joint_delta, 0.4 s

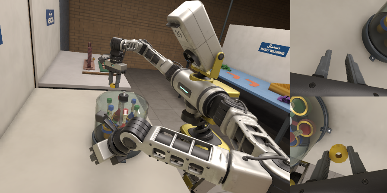R joints 125 60 -107 115 -69 95 15, 377 -254 236, 0 0 -100, 61 -79 0, 37. L joints 96 68 -96 109 -72 52 -25, 475 201 172, 32 -56 -77, -87 -50 0, 30. Torso joints 331. Base. Camera 525 645 571, -32 -86 -39, -95 28 16

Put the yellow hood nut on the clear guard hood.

R537361558451595518598463 L499500500500500499499500 B500500500
